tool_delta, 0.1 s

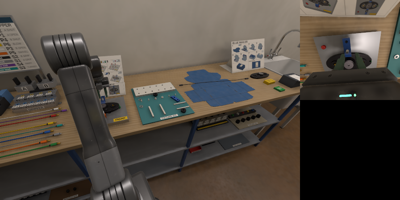R -306 518 675, 0 100 0, 96 0 29, 33. Camera 627, 0 63 77, 100 0 0

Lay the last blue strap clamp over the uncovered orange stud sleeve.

R494544498500500498506
